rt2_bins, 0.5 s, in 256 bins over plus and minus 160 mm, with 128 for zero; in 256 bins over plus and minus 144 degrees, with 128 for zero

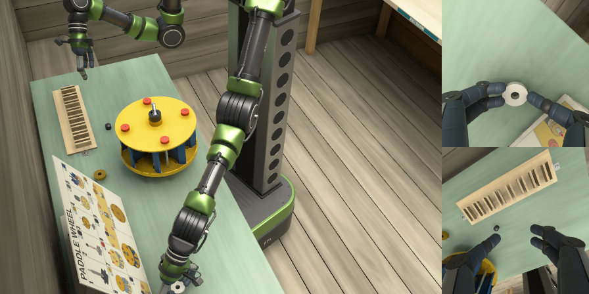R 447 -299 202, 0 0 -100, -64 -77 0, 49, tips 0 -33 146, 12 33 147, -12 32 147. L 652 501 13, -2 -1 -100, 98 20 -2, 30, tips 0 25 129, 12 -22 130, -12 -22 130. Base. Camera 978 1082 1230, -45 -54 -71, -77 64 -1

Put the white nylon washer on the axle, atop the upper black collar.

0 128 128 128 128 128 128 158 128 128 128 128 128 128 128 128 128 125 123 135 128 128 127 198 128 128 128 128 128 128 128 128 128 128 128 128
